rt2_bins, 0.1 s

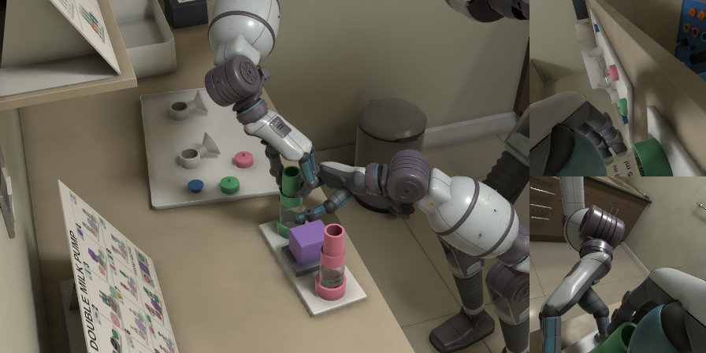R 698 -29 147, -4 0 -100, -41 91 1, 29, tips 22 33 153, 34 81 154, 9 83 154. L 689 -28 74, 92 -9 -37, 9 100 -1, 41, tips 22 -26 153, 34 -88 155, 9 -88 154. Base. Camera 1371 1058 1213, -38 -67 -64, -87 50 -1

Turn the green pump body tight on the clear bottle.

0 128 128 128 128 128 95 225 128 128 128 128 128 128 128 128 128 128 128 128 128 128 128 198 128 128 128 128 128 128 128 128 128 128 128 128
